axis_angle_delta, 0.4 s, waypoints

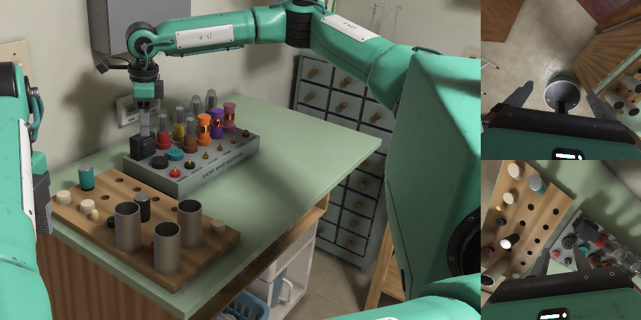R 654 -449 1071, 0 0 -100, 29 -96 0, 46. L 622 135 1165, 0 0 -100, 0 -100 0, 110. Base. Camera 310 555 1572, 9 -87 -49, -99 -14 6

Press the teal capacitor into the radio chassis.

right position: 11.9 7.4 -3.8; rotation: 0.04 -0.97 0.23 0.2
left position: 0.0 0.0 0.0; rotation: -0.85 -0.52 0.01 0.1
base: 0.0 0.0 0.0
